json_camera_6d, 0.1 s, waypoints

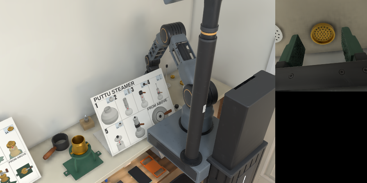R 91 -32 1705, 3 80 59, -73 42 -54, 68. Base. Camera 1040, -2 -80 -60
{"arm": {"position": [0.091, -0.032, 1.705], "rotation": [0.685, 0.418, -0.597, -0.728, 0.422, -0.539], "gripper": 0.068}, "base": [0.000, 0.000, 0.000]}

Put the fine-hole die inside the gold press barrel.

{"arm": {"position": [0.085, -0.018, 1.721], "rotation": [0.686, 0.418, -0.595, -0.727, 0.424, -0.540], "gripper": 0.068}, "base": [0.000, 0.000, -0.001]}
